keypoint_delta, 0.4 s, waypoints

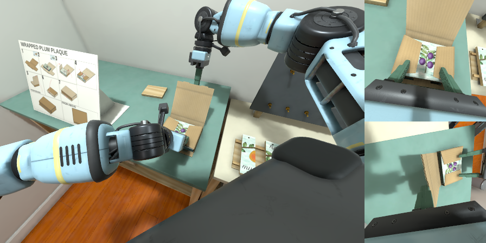R 61 301 475, -13 94 -31, -35 -33 -87, 0. L -24 398 280, 25 76 60, 92 0 -39, 76. Base. Head -26 49. Camera 1280, 0 75 66, 100 0 0

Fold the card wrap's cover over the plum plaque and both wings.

R480506453481479452482471456 L496505505502504495494504498 B500500500
